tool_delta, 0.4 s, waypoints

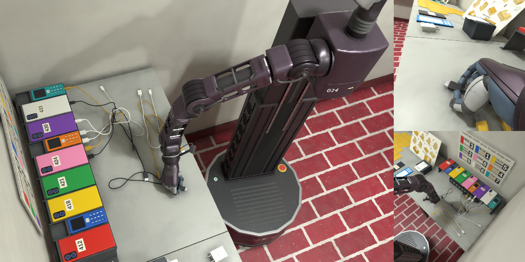R 119 1448 649, 40 90 -16, -28 -4 -96, 5, tips 15 26 90, 15 51 91, 6 37 58, -8 34 52, -17 33 47. Base. Camera 1450, 11 84 53, 99 -12 0

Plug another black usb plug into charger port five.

R516501465502500500495t500504499i500496499m500500497r500500497l500500498 B500500500
